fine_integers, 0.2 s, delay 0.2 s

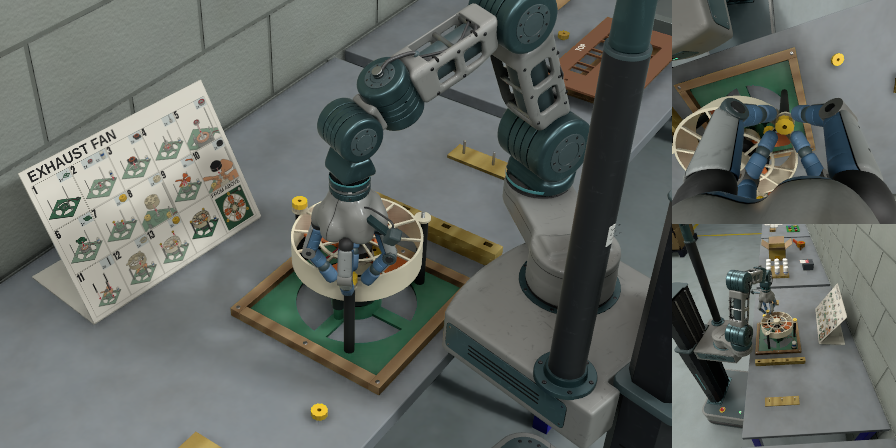R 270 275 968, 0 0 -100, 75 66 0, 34, tips 0 -27 157, 26 0 157, 0 26 157, -26 0 157. Base. Camera -609 1089 2024, 58 -52 -63, -67 -74 0
26974,27544,96807,13012,28589,-20,3399,0,-2660,15703,2642,0,15714,0,2638,15721,-2593,0,15720,0,0,0

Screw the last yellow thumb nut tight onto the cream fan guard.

26734,27976,98077,13005,28591,-25,3724,0,-2760,15703,2792,0,15714,0,2745,15719,-2793,0,15720,-5,1,-1
